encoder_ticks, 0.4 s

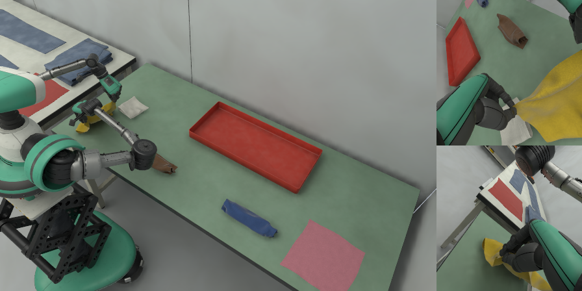R joints 74 29 -80 120 67 -50 -2, 348 127 143, 13 20 -97, 1 98 20, 0, tips 14 41 125, 24 44 124, 6 49 126, -10 43 56, -22 42 51. L joints 71 39 -58 89 86 -82 -51, 534 125 141, 12 18 -98, 1 98 19, 0, tips 16 -41 122, 17 -55 124, 7 -45 63, -10 -43 56, -22 -42 51. Torso joints 253. Base. Camera -218 -1026 1274, 55 36 -76, 58 -82 3
2888,2381,1143,3411,2805,1479,2024,0,14,41,125,24,44,124,6,49,126,-10,43,56,-22,42,51,2860,2490,1388,3059,3022,1111,1469,0,16,-41,122,17,-55,124,7,-45,63,-10,-43,56,-22,-42,51,253,0,0,2048

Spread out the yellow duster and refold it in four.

2854,2429,1136,3431,2798,1521,1992,0,20,80,102,16,29,115,4,28,113,-11,43,56,-21,42,51,2856,2460,1367,3046,2992,1121,1485,0,20,-73,105,23,-23,105,7,-45,63,-10,-43,55,-22,-42,51,253,0,0,2048
